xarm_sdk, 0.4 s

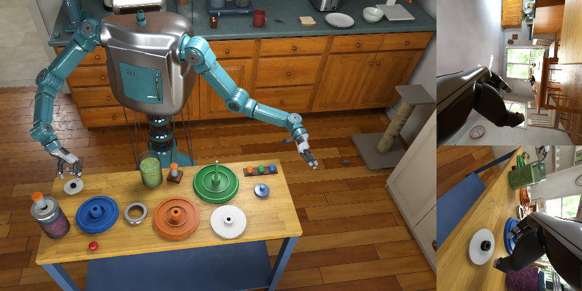R 559 -170 74, 50 6 -86, -13 99 0, 35, tips 15 12 125, 15 81 125, 6 44 74. L 237 835 152, 43 76 -49, -84 12 -54, 34, tips 15 -13 124, 16 -80 126, 6 -44 74. Base. Camera 1230 648 1272, -65 -16 -75, -27 96 3
right.set_servo_cartesian([558.6, -170.4, 74.0, -179.9, 30.2, -172.4])
right.set_gripper_position(311)
right.move_thumb(15.3, 12.1, 124.7)
right.move_index(15.5, 80.8, 125.5)
right.move_middle(5.9, 43.6, 74.3)
left.set_servo_cartesian([237.2, 835.2, 151.8, -132.6, 43.3, -61.7])
left.set_gripper_position(299)
left.move_thumb(15.1, -13.3, 124.0)
left.move_index(15.6, -80.4, 125.8)
left.move_middle(6.2, -43.8, 74.3)
base.move(0.0, 0.0, 0.0)

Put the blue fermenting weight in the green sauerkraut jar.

right.set_servo_cartesian([558.6, -170.4, 73.9, -179.9, 30.2, -172.4])
right.set_gripper_position(310)
right.move_thumb(15.3, 12.0, 124.7)
right.move_index(15.3, 80.7, 125.6)
right.move_middle(5.9, 43.9, 74.8)
left.set_servo_cartesian([259.7, 788.8, 142.0, -145.4, 44.2, -78.6])
left.set_gripper_position(301)
left.move_thumb(15.1, -12.9, 124.0)
left.move_index(15.6, -80.5, 125.8)
base.move(-0.1, -0.1, 0.0)
